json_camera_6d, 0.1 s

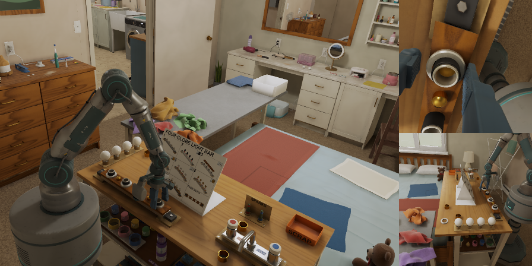R -210 336 1492, -15 92 38, -60 22 -77, 64. Base. Camera 1863, 7 -88 -46
{"arm": {"position": [-0.210, 0.336, 1.492], "rotation": [0.785, 0.338, -0.519, -0.602, 0.219, -0.768], "gripper": 0.064}, "base": [0.000, 0.000, 0.000]}

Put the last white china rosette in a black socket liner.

{"arm": {"position": [-0.211, 0.318, 1.481], "rotation": [0.785, 0.337, -0.520, -0.603, 0.220, -0.767], "gripper": 0.064}, "base": [0.000, 0.000, 0.000]}
